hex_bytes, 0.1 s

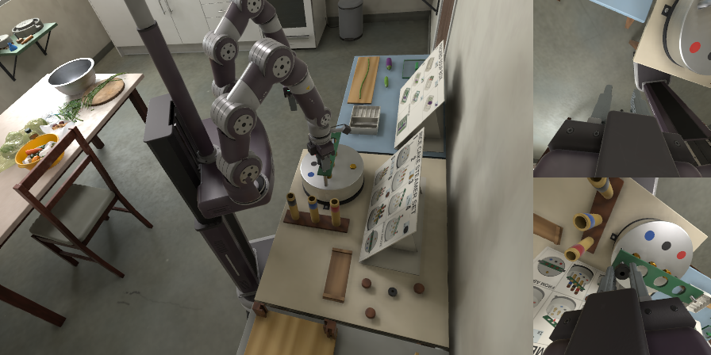R 20 894 814, 0 100 -1, -37 1 93, 27. L -65 888 1171, 0 100 -1, -17 -1 -99, 36. Base. Camera 1116, -16 74 65, 98 21 0

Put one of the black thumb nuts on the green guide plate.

7FD7FE81C800800800D238008008008008008009EE800800800
